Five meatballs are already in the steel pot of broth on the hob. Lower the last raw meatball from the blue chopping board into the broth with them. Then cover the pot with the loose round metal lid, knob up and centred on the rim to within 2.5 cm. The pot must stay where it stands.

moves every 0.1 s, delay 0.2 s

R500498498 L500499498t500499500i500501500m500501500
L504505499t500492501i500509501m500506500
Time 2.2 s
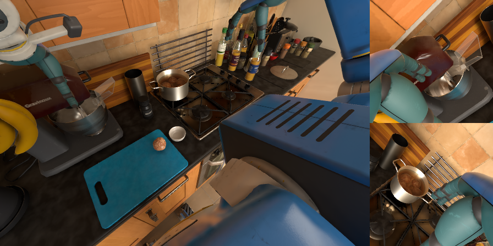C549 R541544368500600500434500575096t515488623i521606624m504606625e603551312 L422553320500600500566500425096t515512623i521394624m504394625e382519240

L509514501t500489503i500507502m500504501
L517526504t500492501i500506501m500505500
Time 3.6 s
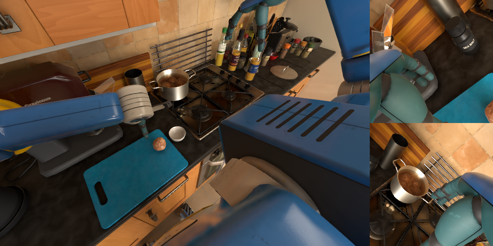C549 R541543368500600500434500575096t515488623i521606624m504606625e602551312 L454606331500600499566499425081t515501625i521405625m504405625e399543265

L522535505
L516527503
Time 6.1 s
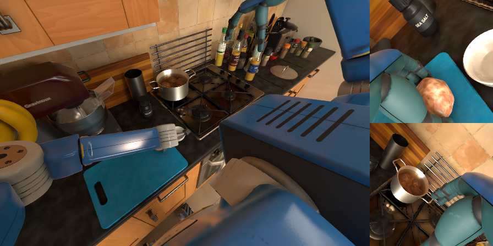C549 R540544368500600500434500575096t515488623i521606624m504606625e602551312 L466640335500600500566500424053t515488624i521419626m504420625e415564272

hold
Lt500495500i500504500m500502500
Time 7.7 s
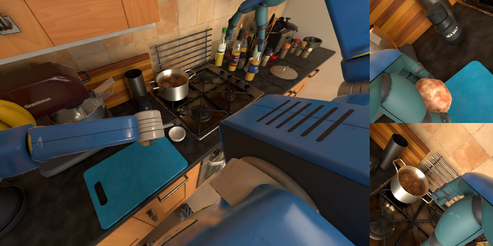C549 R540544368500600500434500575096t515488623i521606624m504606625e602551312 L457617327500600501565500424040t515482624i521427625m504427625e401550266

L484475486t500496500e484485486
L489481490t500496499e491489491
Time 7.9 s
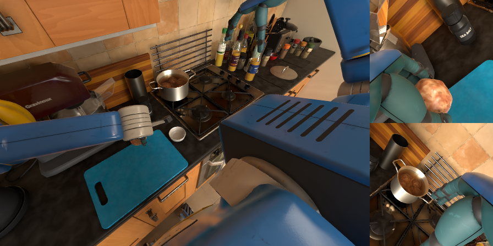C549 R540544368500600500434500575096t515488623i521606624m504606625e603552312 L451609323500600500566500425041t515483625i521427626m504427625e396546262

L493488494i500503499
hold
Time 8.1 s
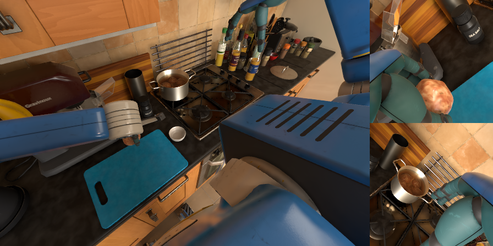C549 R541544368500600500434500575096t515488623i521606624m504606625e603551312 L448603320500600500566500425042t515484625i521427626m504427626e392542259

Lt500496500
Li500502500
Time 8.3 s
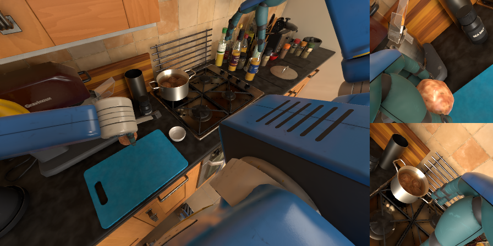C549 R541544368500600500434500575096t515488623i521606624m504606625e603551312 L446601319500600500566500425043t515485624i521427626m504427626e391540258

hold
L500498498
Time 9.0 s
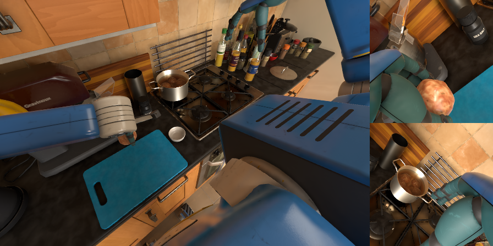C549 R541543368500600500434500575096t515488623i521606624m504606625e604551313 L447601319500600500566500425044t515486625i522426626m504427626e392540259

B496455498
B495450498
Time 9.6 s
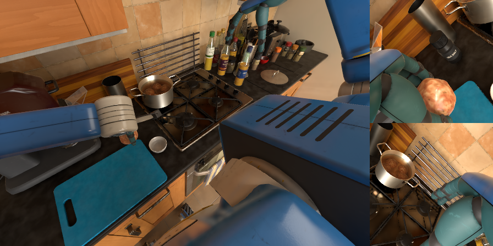C549 R541544368500600500434500575096t515488623i521606624m504606625e604551312 L447601319500600500566500425044t515486625i522426626m504427626e392540259

B493429496
B493429496
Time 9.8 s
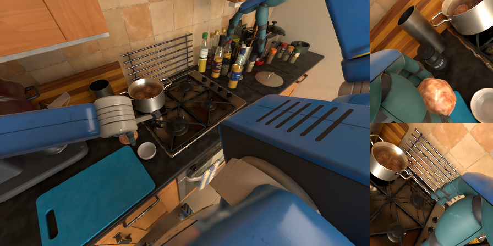C549 R541543368500600500434500575096t515488623i521606624m504606625e603551313 L446601319500600500566500425044t515486625i522426626m504427626e392540259

B493430496
B493429497
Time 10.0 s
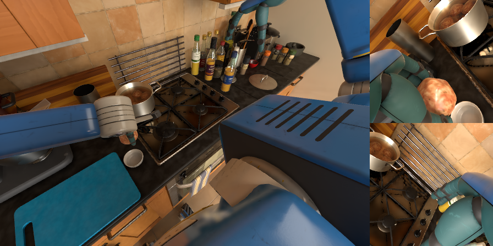C549 R541543368500600500434500575096t515488623i521606624m504606625e604551313 L447601319500600500566500425044t515486625i522426626m504427626e392540259

B494432497
B494437497
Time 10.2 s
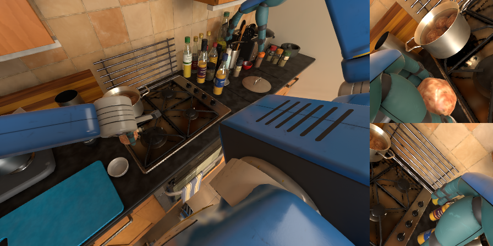C549 R541544368500600500434500575096t515488623i521606624m504606625e603551312 L446601319500600499566500425044t515486625i522426626m504427626e391540258

B494441497
B495446497
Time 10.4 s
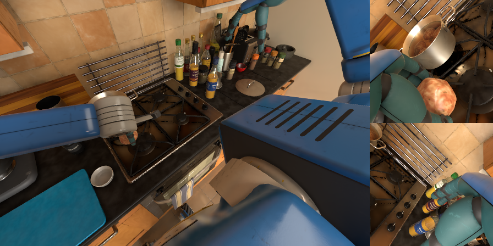C549 R541544368500600500434500575096t515488623i521606624m504606625e602551312 L446601319500600499566500425044t515486625i522426626m504427626e390540257

B495452497
B496459498
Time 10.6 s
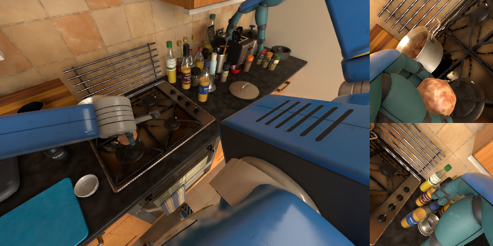C549 R540544368500600499434500575096t515488623i521606624m504606625e601551311 L445601318500600499566500425044t515486625i522426626m504427626e389540256

B497466498
B498474499
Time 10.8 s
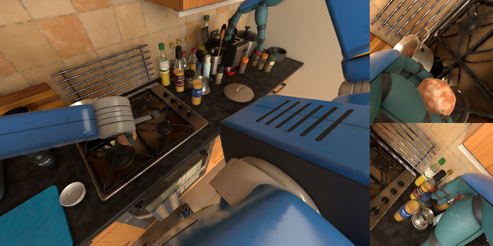C549 R540544368500600499434500575096t515488623i521606624m504606625e601551311 L445601318500600499566500425044t515486625i522426626m504427626e389540256

B498482499
B499491499
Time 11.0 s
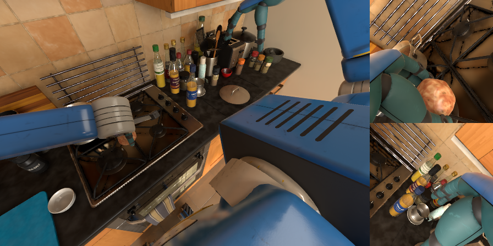C549 R540544367500600499434500575096t515488623i521606624m504606625e601551311 L445601318500600499566500425044t515486625i522426626m504427626e388540256

hold
hold
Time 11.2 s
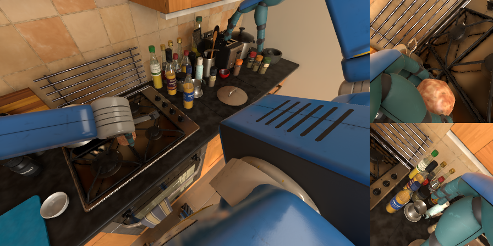C549 R540544367500600499434500575096t515488623i521606624m504606625e601551311 L445601318500600499566500425044t515486625i522426626m504427626e388540255

hold
hold
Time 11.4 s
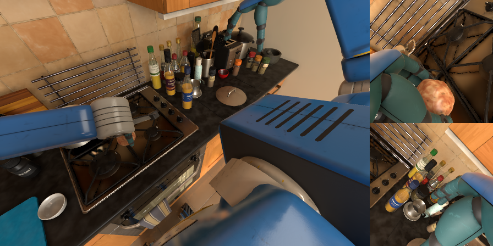C549 R539544367500600499434500575096t515488623i521606624m504606625e601551311 L445601318500600499566500425044t515486625i522426626m504427626e388540255

hold
hold
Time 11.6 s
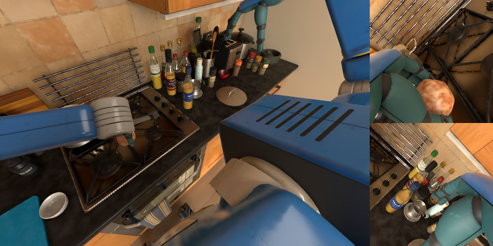C549 R540543367500600500434500575096t515488623i521606624m504606625e602551312 L445601318500600500566500425044t515486625i522426626m504427626e390540257

hold
hold
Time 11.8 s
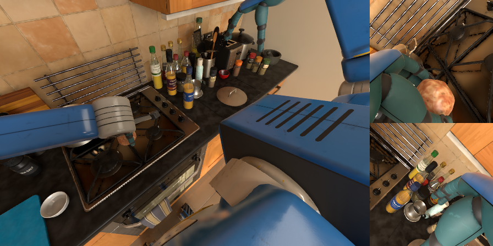C549 R540543368500600500434500575096t515488623i521606624m504606625e603551312 L446601319500600500566500425044t515486625i522426626m504427626e391540258

hold
hold
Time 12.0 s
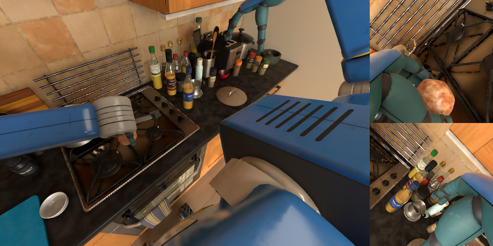C549 R541544368500600500434500575096t515488623i521606624m504606625e602551312 L446601319500600500566500425044t515486625i522426626m504427626e391540258

L490498502500499500500
R500498498 L480498507500498500500
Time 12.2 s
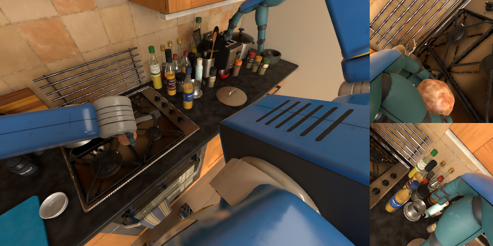C549 R541544368500600500434500575096t515488623i521606624m504606625e602551312 L446601319500600500566500425044t515486625i522426626m504427626e391540257

L467498512500497500500
L458499515501496500500
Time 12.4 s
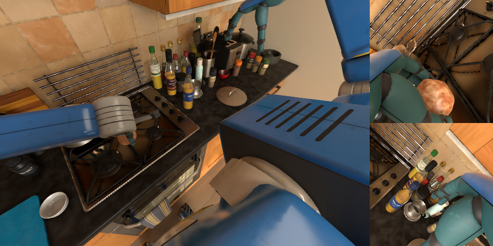C549 R541544368500600500434500575096t515488623i521606624m504606625e603551312 L445601319500600499566500425044t515486625i522426626m504427626e390540257

L452499518501495500500e487500485
L449498519500495500500e490497487
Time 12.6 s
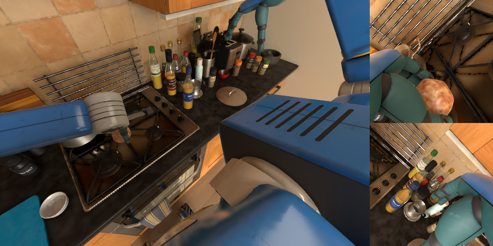C549 R541544368500600500434500575096t515488623i521606624m504606625e602551312 L439600322500600499568500427044t515486625i522426626m504427626e388540255

L450498519500495500500e491497488
L450498519501495500500
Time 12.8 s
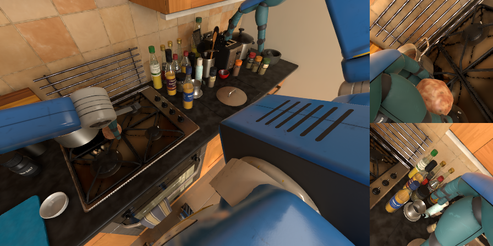C549 R541544368500600500434500575096t515488623i521606624m504606625e602551312 L429601326500600500570500429044t515486625i522426626m504427626e385541251

L450498519501495500500
L449498519501496500500
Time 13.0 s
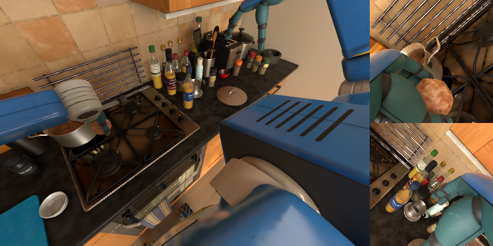C549 R541543368500600500434500575096t515488623i521606624m504606625e603551312 L419600330500600499573499431044t515486625i522426626m504427626e383539249

L449498519501496500500
L450498519501495501500e502501503
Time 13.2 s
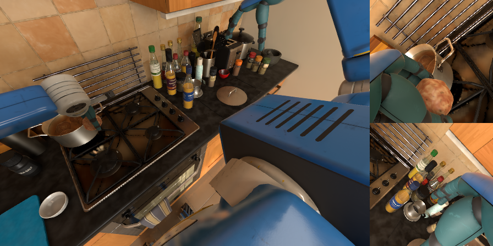C549 R541543368500600500434500575096t515488623i521606624m504606625e603551312 L408600334500600500575499434044t515486625i522426626m504427626e382540247

L451498519501495501500
L452498519501495501500
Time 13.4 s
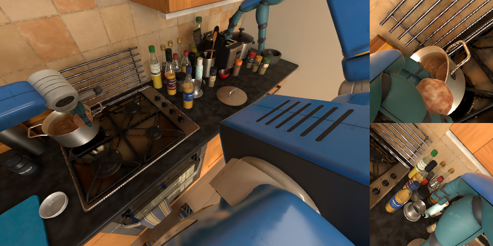C549 R541543368500600500434500575096t515488623i521606624m504606625e603551312 L398600339501600500577499436044t515486625i522426626m504427626e381541246

L458500516500495500500
L465501513501496500500
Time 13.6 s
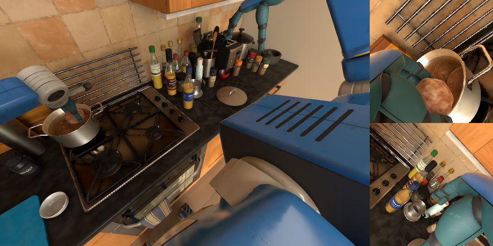C549 R541543368500600500434500575096t515488623i521606624m504606625e603551312 L388600343500600500579500439044t515486625i522426626m504427626e382541247

L474507509501497500500
L481512506
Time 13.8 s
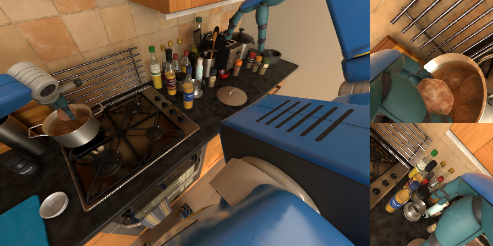C549 R541543368500600500434500575096t515488623i521606624m504606625e603551312 L378601347500600500581499442044t515486625i522426626m504427626e383543249

L489517503
L494520501
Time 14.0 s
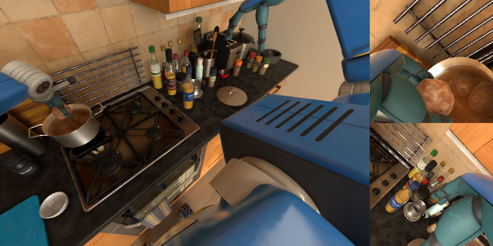C549 R541543368500600500434500575096t515488623i521606624m504606625e603551312 L373602349501600500583499444044t515486625i522426626m504427626e385544251

L498523499e504509504
L499522498e504508505
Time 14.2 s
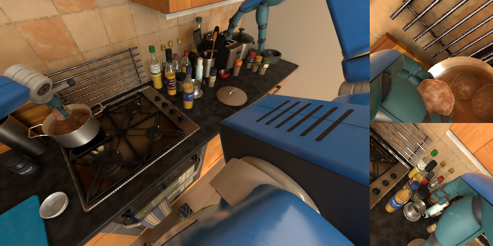C549 R541543368500600500434500575096t515488623i521606624m504606625e603551312 L370606350501600500583499444044t515486625i522426626m504427626e386547252

L500517498e503509502
L501514498
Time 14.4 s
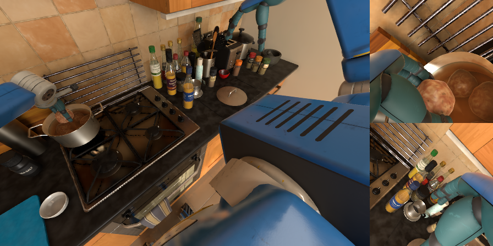C549 R541543368500600500434500575096t515488623i521606624m504606625e603551312 L369611351501600500583499444044t515486625i522426626m504427626e386549253

hold
L500501498
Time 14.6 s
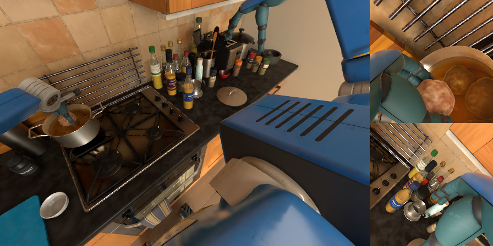C549 R541544368500600500434500575096t515488623i521606624m504606625e603551312 L369615351500600500583500444044t515486625i522426626m504427626e387551253

hold
hold
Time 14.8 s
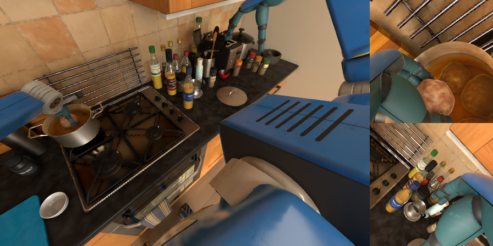C549 R541543368500600500434500575096t515488623i521606624m504606625e603551312 L369617351500600500583500444044t515486625i522426626m504427626e387552253

R504506504t500511501i500489501m500488500 Lt500497500i500501500m500500499
R507515512500501500500 Lt500503500i500494500m500493500
R512525521500502500500t500513501i500487500m500488500 Lt500509500i500487500m500486500
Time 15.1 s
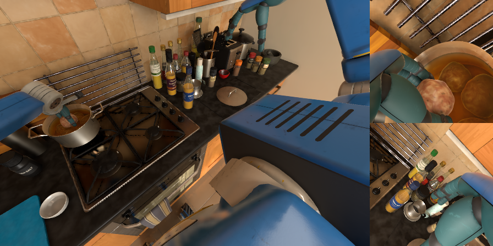C549 R541543368500600500434500575096t515488623i521606624m504606625e603551312 L369617351500600500583500444044t515486625i522426626m504427626e387552253

R516532528500503500500t500512500i500489500m500488500 Lt501510500i499486500m500485500
R518536531500503500500t500512500i500488500m500488500 Li499489499
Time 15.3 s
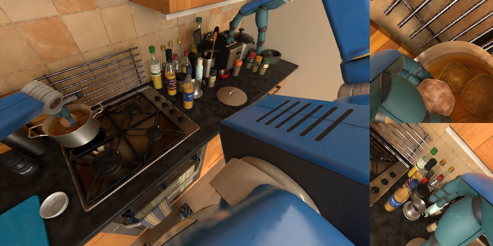C549 R542546371500600500434500575085t515496624i521596626m504597625e603553311 L369617351500600500583500444047t514487625i522424626m504425625e387552253

R518538532501503500500t500512500i500488500m500488500 L500497499i500495499
R518539533501503500500t500511500i500488500m500488500e501507497 L501489498
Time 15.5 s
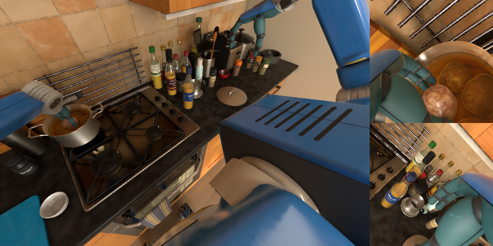C549 R545553376500600499436501577073t515503625i521590625m504591625e604555310 L369617351500600500583500444063t515493625i521414626m504415626e387552253

R518538533501503500500t500510500i500494500m500489500 L501478496m500499500
R518537532501503500500t500508500i500495500m500495500 L503465492500500501500
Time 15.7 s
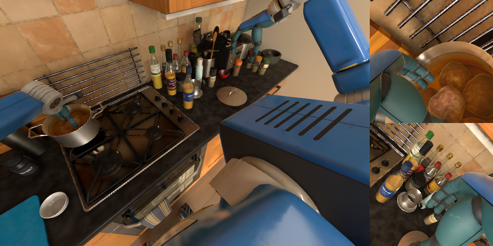C549 R549561383500600499437501578057t515510624i521582625m504583625e604558309 L369617351500600500583500444071t515496625i521410625m504411625e387552253

R517538531501503500500t500502500i500496500m500497500 L506459486
R517539531501503500500t500498500i500499500 L513464474
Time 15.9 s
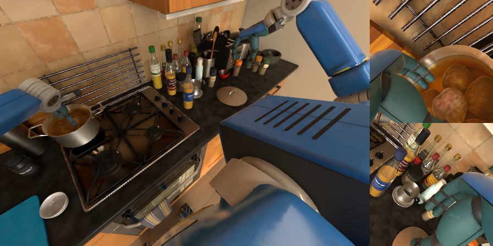C549 R553570391500600499439501579044t515517625i521576625m504576625e604559309 L369613350500600500583500444072t515497625i521409625m504410625e386550252

R516540530501503500500t500505499i500496499m500496499 L518478460e480481471
R515542529501503500500t500501500i500499500m500499500 L520488451
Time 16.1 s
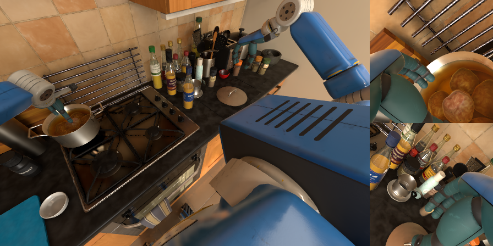C549 R556578397500600499441501581039t515520625i521574625m504574625e603560310 L371605348499600500583501444072t515497625i521409625m504410625e384546250

R513543527t500506499i500496499m500498499 L517494448
R512544525t500499500i500501500m500501500 L511498446
